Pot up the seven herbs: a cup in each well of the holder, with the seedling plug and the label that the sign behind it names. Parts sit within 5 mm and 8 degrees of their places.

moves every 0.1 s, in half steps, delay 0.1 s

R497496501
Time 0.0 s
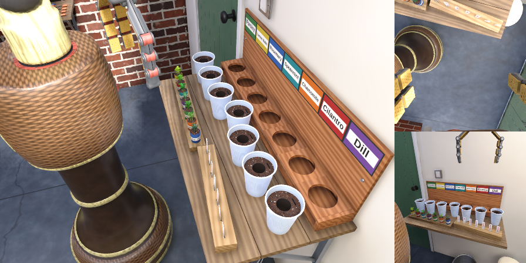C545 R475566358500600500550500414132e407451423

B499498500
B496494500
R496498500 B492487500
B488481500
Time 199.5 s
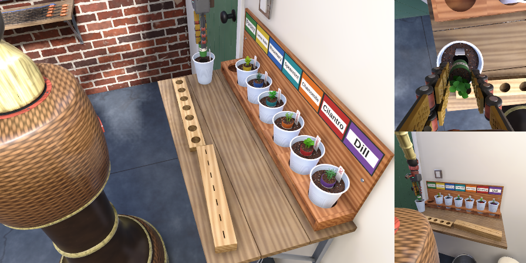C545 R501635510500600500517500401032e445496454

R500542496
R501544498503502499500
R499544497
R498538496
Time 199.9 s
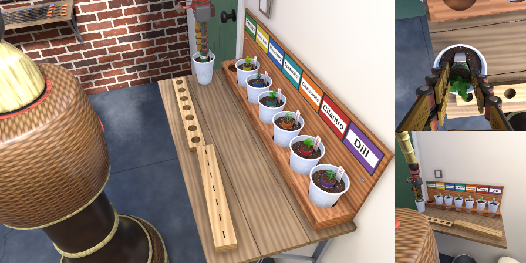C545 R501645510499600500516500401032e448502457

R498528496
R498520496500500500510
R499508497500500500507
hold
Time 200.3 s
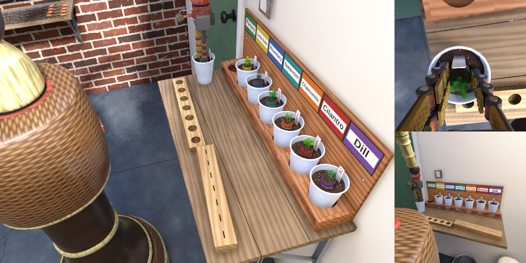C545 R501650510499600500516500401032e449505458

hold
hold
hold
hold
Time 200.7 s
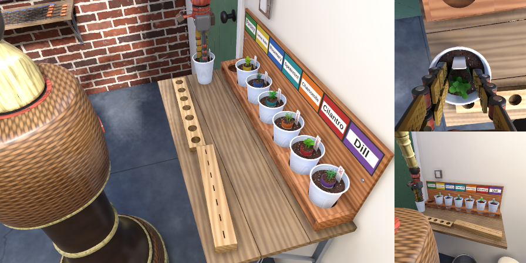C545 R501650509500600500516500401039e449505458

hold
hold
hold
R498496496
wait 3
R499478497502496497500
R499464497503494492500
R499466497504488486500
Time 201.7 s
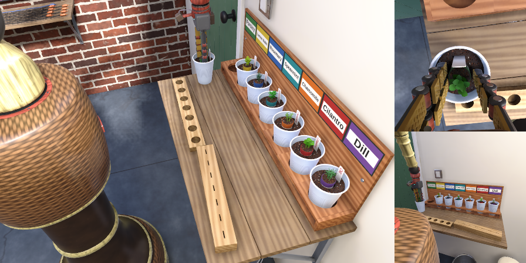C545 R502646510502600501518501402039e447502457

R498482496504482483540
R499488497506480480540
R503488499507478478540
R499490497506478480540
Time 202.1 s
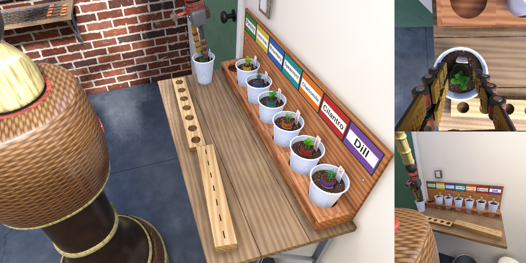C545 R501644510516599506532501405043e442497455

R499488497506480483540
R498490496505488489540
R499494497502496494539
hold
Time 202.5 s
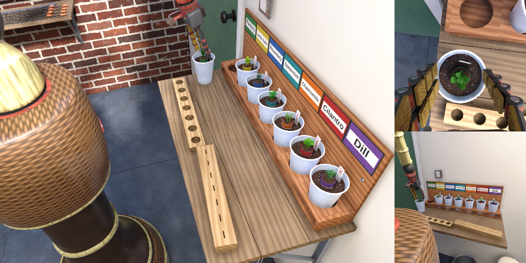C545 R501643509524597511541500409077e440494454

hold
hold
hold
hold
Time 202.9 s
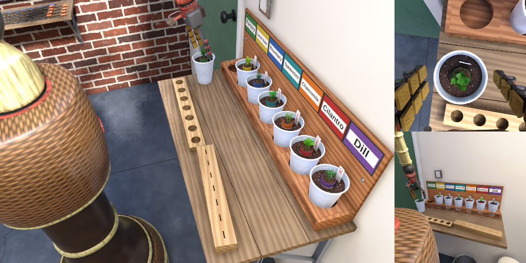C545 R501643510524597511541500409098e440495454

hold
hold
R499516497
R499536497
R498544496
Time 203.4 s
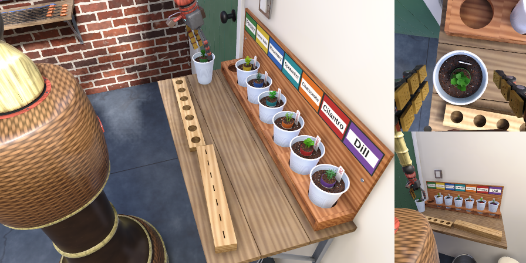C545 R501647510524597510541500409098e441497455

R499534497
R498516496
Re516508512
R498494496
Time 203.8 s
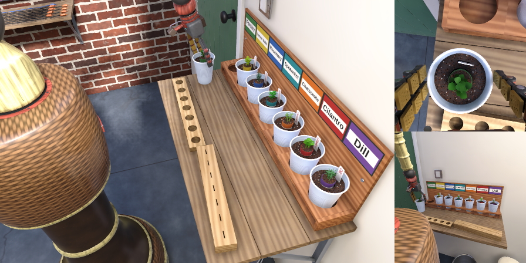C545 R501652510524597510541500409098e442500456

R499496497500500500487
hold
hold
hold
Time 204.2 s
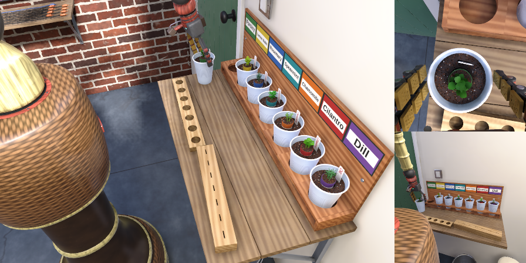C545 R502652510524597510541500409098e442500457

hold
hold
hold
hold
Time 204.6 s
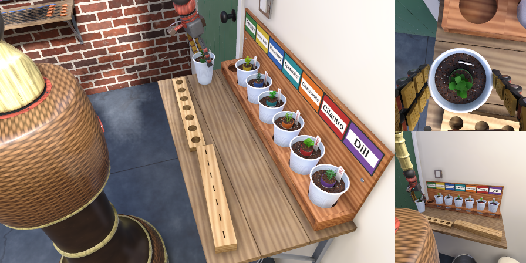C545 R501652510524597510541500409088e442500457

hold
R499496497500500500495
hold
hold
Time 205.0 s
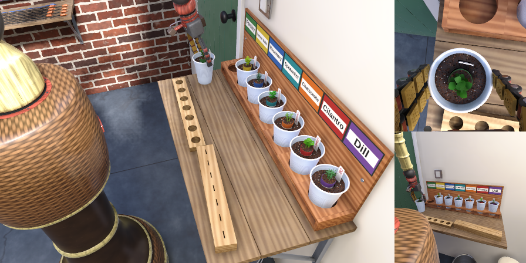C545 R501652510524597510541500409088e442500457

hold
hold
hold
R499480497
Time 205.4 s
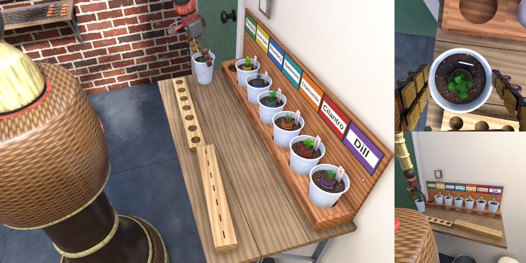C545 R501652510524597510541500409088e442500457

R502460497
R517438499502498501500
R534428503502496501500
R551432506500494500500
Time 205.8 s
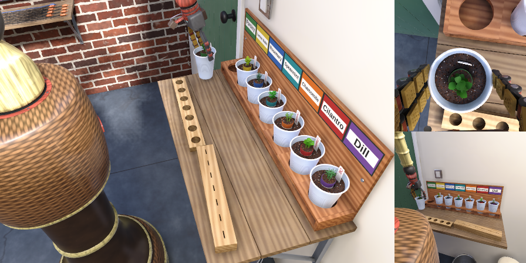C545 R505642510523597511542500409088e442494453

R562450506500494500500
R573476508500494500500
R582494509500494500500
R582502509501494498500
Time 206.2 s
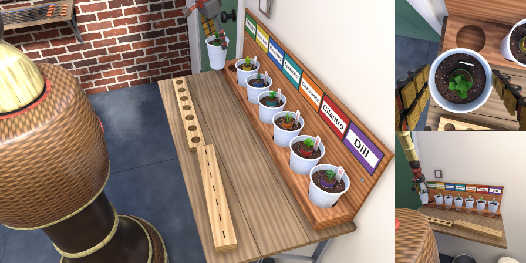C545 R520636512522597512547500411088e448497452

R574502507501494498500
R556500502
R537498502501498498500
R517496499
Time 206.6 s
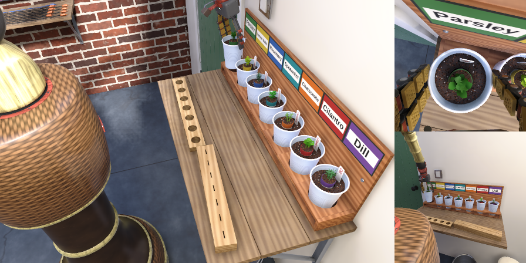C545 R533637514521597512549500413088e455503453

hold
R498496496501500498500
hold
hold
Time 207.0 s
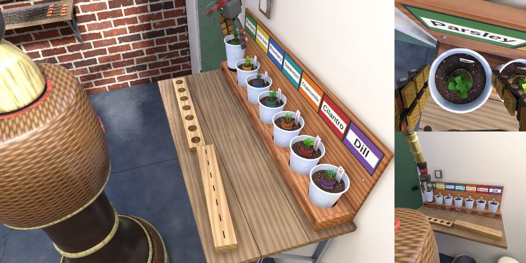C545 R534637514522597513549500413088e455504453

R508512498
R514530500
R510544499500498500500
R503544499
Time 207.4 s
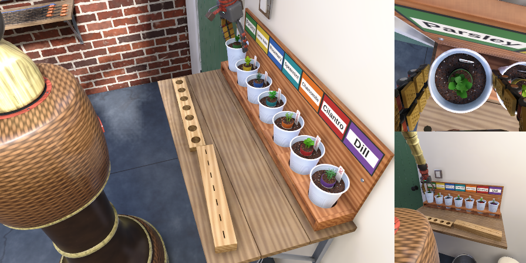C545 R536644514522597513550500413088e458509454

R498536496
R498524496501500498510
R498508496500500500505
R498500496500500500500
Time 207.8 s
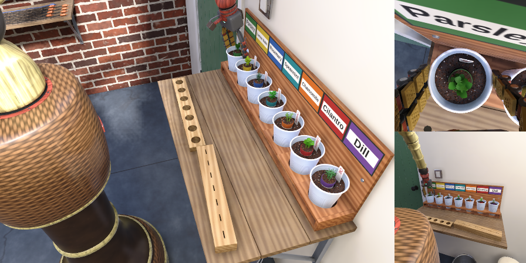C545 R536650514522597513550500413088e459513455

hold
hold
hold
hold
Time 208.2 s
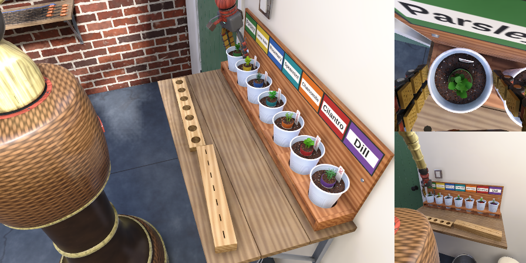C545 R536650514522597513550500413093e459513455

hold
R499476497
R498454496
R495426497
R487416494
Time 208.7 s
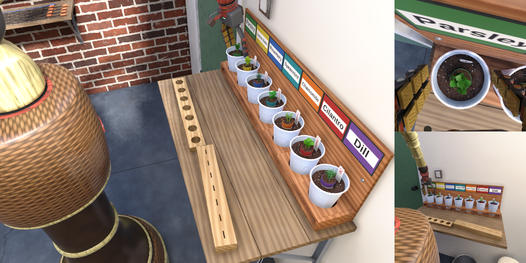C545 R536642514523597513550500413093e457508454

R465422487
R439442480
R418456476
R410460474
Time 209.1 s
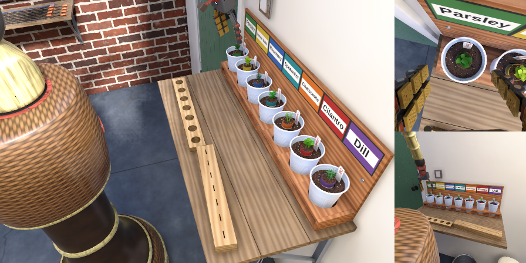C545 R524629511523596513550500413093e448493450

R410466474
R419470475
R436476481
R458484485
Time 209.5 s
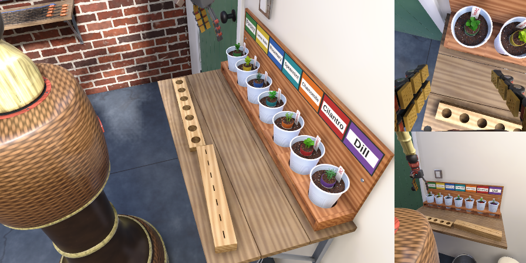C545 R507623507523596513550500413093e438483446

R479490492
hold
R498496499
hold
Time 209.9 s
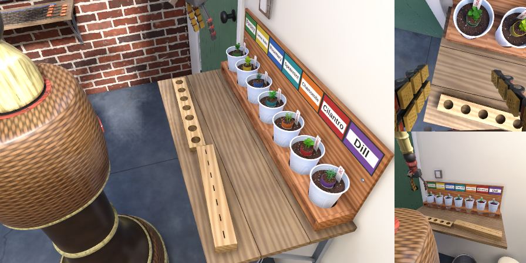C545 R505623506522597513550500413093e436481445

hold
hold
hold
hold
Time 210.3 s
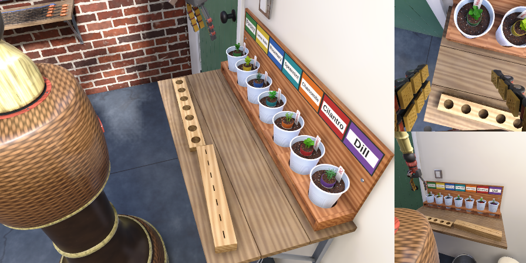C545 R504622506522597513550500413093e436481445

hold
hold
hold
hold
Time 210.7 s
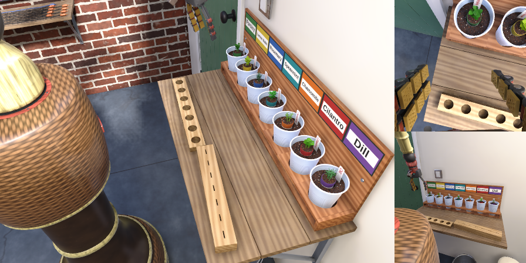C545 R504623506522597513550500413093e436481445

hold
hold
